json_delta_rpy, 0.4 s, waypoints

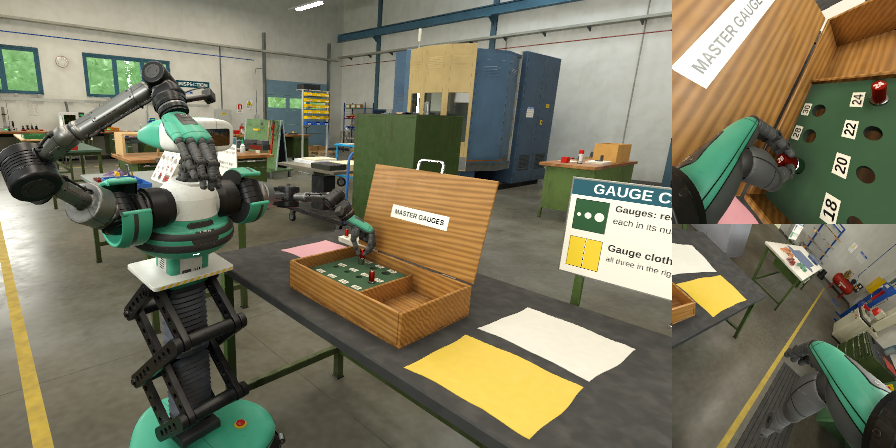R 470 -210 441, 0 0 -100, 100 0 0, 96, tips 15 -12 123, 21 106 124, 4 106 125, -13 107 122, -28 104 102. L 369 483 103, 1 1 -100, -76 -65 -2, 8, tips 14 -32 124, 24 -53 125, 7 -58 125, -10 -43 56, -22 -42 51. Base. Camera 1242 -667 573, -64 73 -25, 75 66 3

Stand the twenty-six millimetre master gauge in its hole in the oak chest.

{"right": {"position": {"x": 0.0, "y": -0.2, "z": 0.0}}, "left": {"position": {"x": 0.2, "y": 0.0, "z": -4.3}, "rotation": {"roll": 0.0, "pitch": -0.1, "yaw": 0.0}, "grip": 0.00, "thumb": {"thumb_x": 2.0, "thumb_y": -16.0, "thumb_z": -5.0}, "index": {"index_x": -1.3, "index_y": 4.3, "index_z": -1.8}, "middle": {"middle_x": -1.2, "middle_y": 12.1, "middle_z": -6.0}, "ring": {"ring_x": -0.1, "ring_y": -0.3, "ring_z": -0.3}, "little": {"little_x": 0.4, "little_y": 0.0, "little_z": 0.1}}, "base": {"forward": -0.1, "left": 0.0, "turn_left": 0.0}}
